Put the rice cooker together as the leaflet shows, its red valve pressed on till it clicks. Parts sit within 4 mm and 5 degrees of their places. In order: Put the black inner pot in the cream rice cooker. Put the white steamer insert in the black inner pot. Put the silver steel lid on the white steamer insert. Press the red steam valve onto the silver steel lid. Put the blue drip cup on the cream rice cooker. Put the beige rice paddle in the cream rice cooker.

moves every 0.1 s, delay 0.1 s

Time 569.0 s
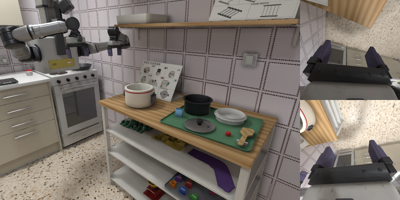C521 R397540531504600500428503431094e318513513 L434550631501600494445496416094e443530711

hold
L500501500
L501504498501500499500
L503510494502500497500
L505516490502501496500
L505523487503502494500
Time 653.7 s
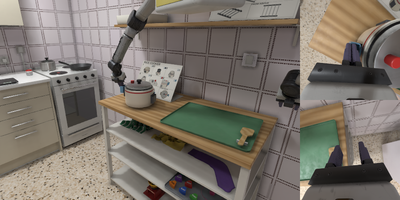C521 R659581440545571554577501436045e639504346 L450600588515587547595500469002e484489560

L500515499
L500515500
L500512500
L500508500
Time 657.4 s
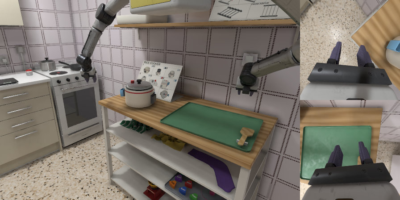C521 R624581496528571565591501459045e630504405 L384590582502587549600500496045e417479569

B491560564
B494553557
B497544548
B499534536
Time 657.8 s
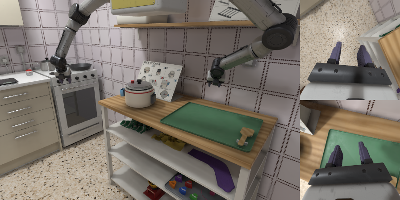C521 R597581532517571569597501476045e620504442 L345590574493587549599500514045e383479567

B500522524
B501509511
hold
hold
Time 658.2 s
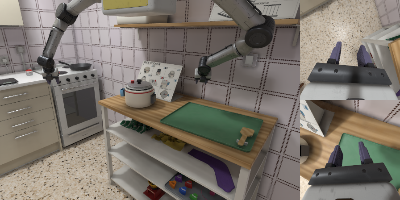C521 R588581543512571569598501482045e617504451 L333590570490587548598500520045e374479566

hold
hold
hold
hold
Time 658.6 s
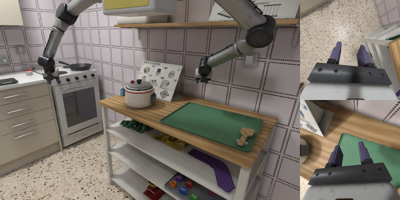C521 R588581542513571569598501482045e618504451 L334590569490587548598500520045e375479566

R503503492500501500500
R506506483500502500500
R510511470499504500500
R512514463499506501500
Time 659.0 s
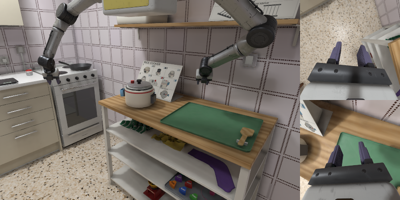C521 R590583538514571569598501480045e617504445 L334590569490587548598500520045e375479566

R515517456499507501500
R516518452499507500500
R516518451499507500500
R516518451499507500500
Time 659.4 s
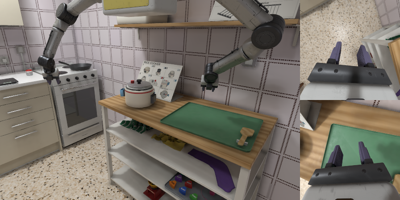C521 R596590519520572566595501470045e615504431 L334590569490587548598500520045e375479566

R517519451499507500500
R517519451499507501500
R517519450499507501500
R517518450498507500500
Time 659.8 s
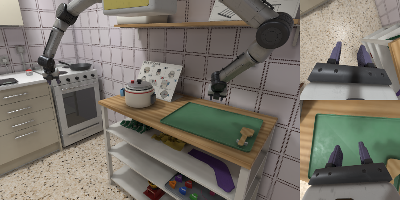C521 R603597498526573563592501461045e612502418 L334590569490587548598500520045e375479566

R516518450498507500500
R517518451499507500500
R517519450499508500500e493497484
R516519451499508500500
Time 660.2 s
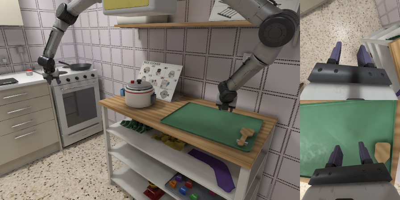C521 R610605477532575558587501452045e609501409 L334590569490587548598500520045e375479566

R516518451499507501500
R515518452498507501500
R514515457498506500500
R512513465499505500497
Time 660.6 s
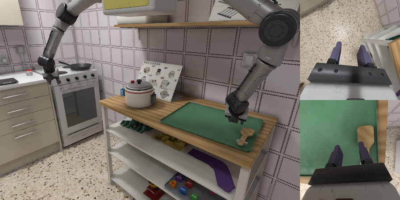C521 R616613457537576553582500443045e605501405 L334590569490587548598500520045e375479566

R509510474500504500500
R506507482500503500500
R503504491
hold
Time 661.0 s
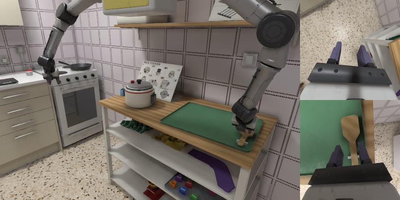C521 R620616447540576551579500439042e603502403 L334590569490587548598500520045e375479566

hold
hold
hold
R502506503
R504514505499500500500
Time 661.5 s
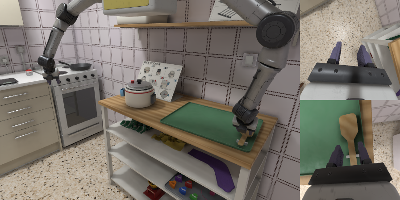C521 R620617447540576551579500439042e603503404 L334590569490587548598500520045e375479566

R505521507
R504523505
R502520503
R501513501
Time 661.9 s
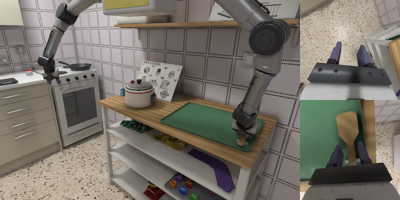C521 R622624449540577551579500439042e600509408 L334590569490587548598500520045e375479566

R501506500
R500502499
hold
R499500500500501500460
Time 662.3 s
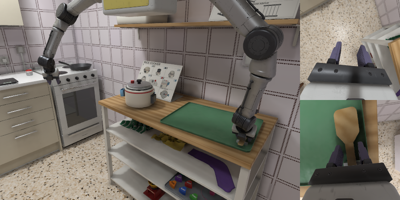C521 R622628449540577550579500439042e598512411 L334590569490587548598500520045e375479566

R500500500500501500460
R500500500500500500460
hold
R500500500500500500460
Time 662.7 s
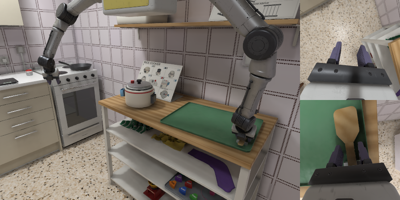C521 R622628449540577550579500438036e598512411 L334590569490587548598500520045e375479566

hold
hold
hold
hold
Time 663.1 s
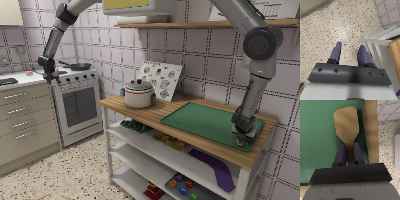C521 R622628449540577550579500438022e598512411 L334590569490587548598500520045e375479566

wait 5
R501500499
hold
hold
hold
R500491501
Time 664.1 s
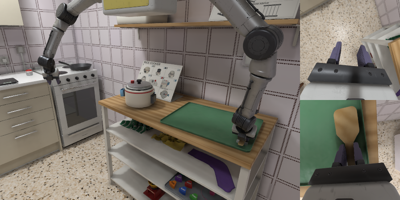C521 R622628449540577550579500438022e598512411 L334590569490587548598500520045e375479566

R498481502
R493473508499502503500e516476487
R484471518498504506500e518475491
R474476530497506511500e517481499
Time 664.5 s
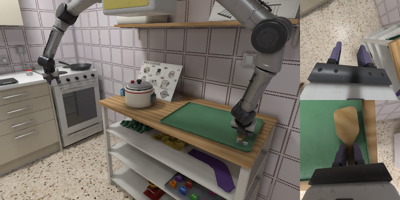C521 R620620451539578548577501436022e602506407 L334590569490587548598500520045e375479566

R466483536496508514500e515490509
R462487540496509515500
R461487540495509516500
R461487540495509516500
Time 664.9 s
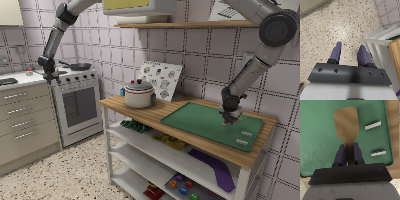C521 R604611468526589539566513426022e610501412 L334590569490587548598500520045e375479566

R463487540495509516500
R462487540495510516500
R462487540495510516500
R462487540495509516500
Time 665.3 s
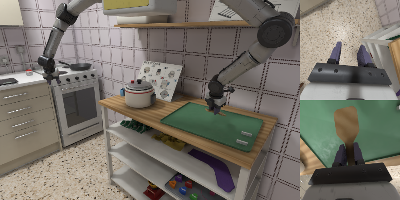C521 R590606483512594531554520418022e613502420 L334590569490587548598500520045e375479566

R462487541495509516500
R462487541495509516500
R462487541495510516500
R462487541495510516500
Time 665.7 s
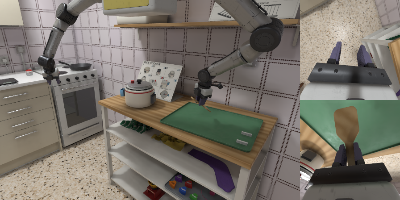C521 R574601500493597524537524410022e613507433 L334590569490587548598500520045e375479566

R462487541495510516500
R462487541495509516500
R462486542495509516500
R462487542495510516500
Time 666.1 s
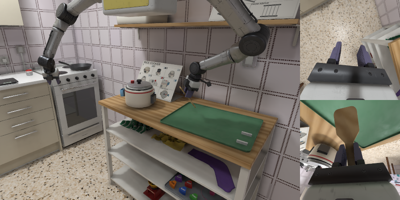C521 R558596518474595519518524405022e610512447 L334590569490587548598500520045e375479566

R462487541495510516500e486510535
R462487541496510516500
R462486541496509516500
R462487540495509516500
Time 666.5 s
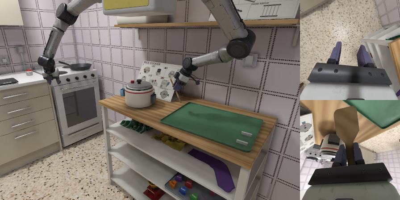C521 R540589537452586518497518402022e602518465 L334590569490587548598500520045e375479566

R462487541495510516500
R462487542495510516500
R462488540495510516500
R465489537496509515500
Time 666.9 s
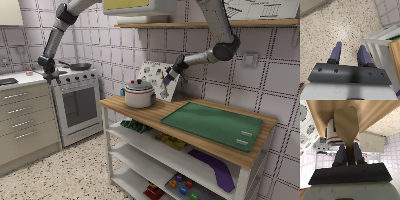C521 R526585553438576519482509402022e594521475 L334590569490587548598500520045e375479566

R469491533497508513500
R477496525497506509500
R485502516498504506500
R493505507
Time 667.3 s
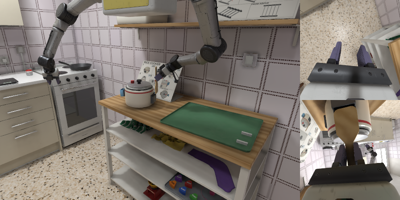C521 R514582566428565522471500404022e580525485 L334590570490587548598500520045e375479566

R498505502500501501500
hold
hold
hold
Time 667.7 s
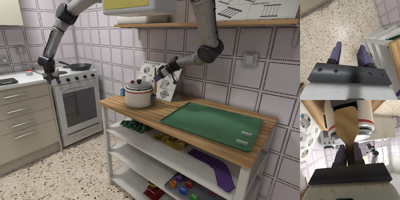C521 R513584566427565523470500405022e579526486 L334590569490587548598500520045e375479566

R500500500
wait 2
R497503500
R495505501
R494506501
R495505502
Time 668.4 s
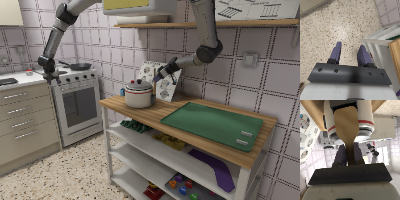C521 R512585567427564523470500405022e578526486 L334590569490587548598500520045e375479566

R497506501
R499506500
R501506500
R501505500
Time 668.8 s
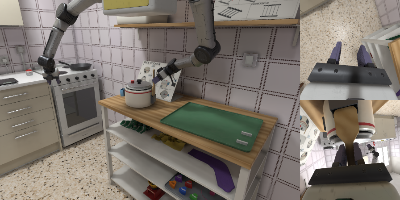C521 R511588567427564523470500405022e575527487 L334590569490587548598500520045e375479566

R500503500
hold
hold
R500500500
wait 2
R500507500
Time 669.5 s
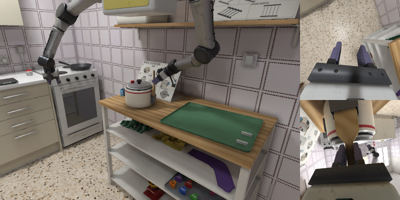C521 R511589567427565523470500405022e575527487 L334590569490587548598500520045e375479566

R500515500
R500520500501500501500
R500521500
R500518499500500500500
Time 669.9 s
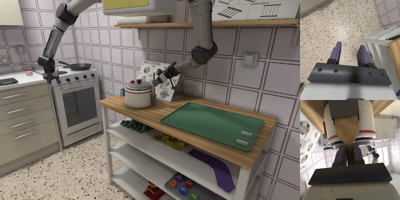C521 R511594567427564523470500405022e571528487 L334590569490587548598500520045e375479566

R500512500
R501506500
hold
hold
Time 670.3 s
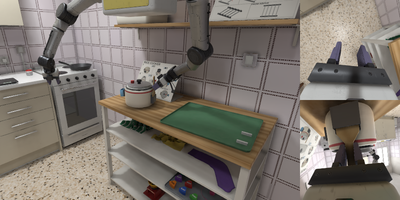C521 R511599567426564523470500405022e567529489 L334590569490587548598500520045e375479566

hold
hold
R501501500500500499515
hold
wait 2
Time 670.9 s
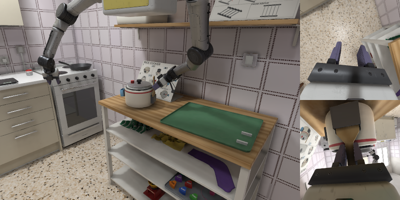C521 R511599567427564523470500405023e567529489 L334590569490587548598500520045e375479566

hold
hold
R503497499
R508493497
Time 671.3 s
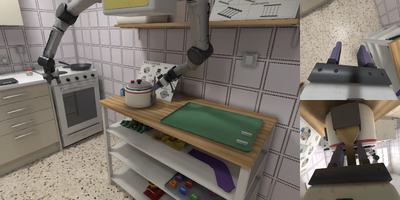C521 R511599567427564523470500405037e567529489 L334590569490587548598500520045e375479566

R516486495500500500503e523496493
R522479493
R526471493500500500516
R524464492
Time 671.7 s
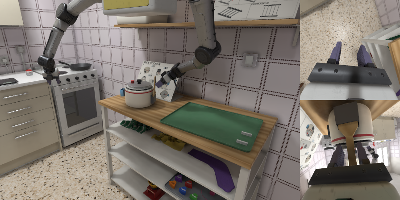C521 R519592565427564523470501405040e576527485 L334590570490587548598500520045e375479566

R521461494500500501520
R517463495
R513470496500499501509
R509478497500499500500
